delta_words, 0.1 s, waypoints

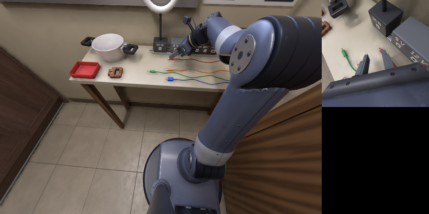R 69 370 552, -58 73 35, 51 0 86, 36. Base. Camera 1228, 0 86 51, 100 0 0

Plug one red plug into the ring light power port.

R left 2 down 6 away 8 tipleft 1 close 3 B500500501
